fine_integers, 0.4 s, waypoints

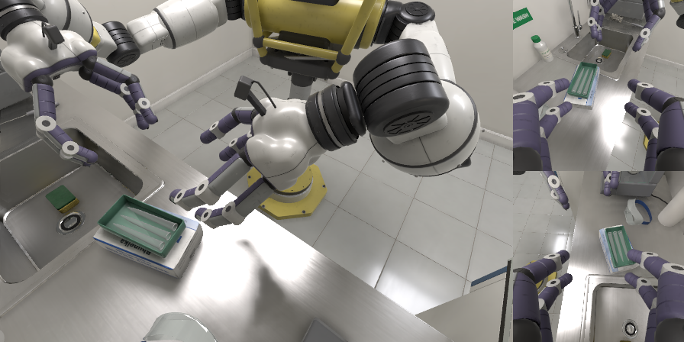R 860 -202 223, 13 62 -77, 98 -17 3, 126, tips 29 -76 235, 29 76 235, -29 76 234, -29 -76 234. L 870 38 225, 19 -77 -62, -97 -23 -2, 127, tips 29 76 235, 29 -76 234, -29 -76 234, -29 76 235. Camera 1114 249 598, -59 -26 -77, -41 91 0
85988,-20213,22254,-19962,-16973,-7460,12572,2948,-7561,23473,2948,7571,23461,-2948,7569,23445,-2948,-7569,23436,86980,3805,22476,18938,-15166,9405,12671,2948,7611,23474,2948,-7620,23421,-2948,-7617,23424,-2948,7613,23473

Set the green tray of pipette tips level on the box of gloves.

82241,-22056,22673,-19704,-16981,-7146,12675,2948,-7636,23467,2948,7620,23459,-2948,7636,23435,-2948,-7615,23435,83679,6220,22946,18728,-15240,9094,12772,2948,7685,23468,2948,-7668,23420,-2948,-7665,23423,-2948,7676,23463
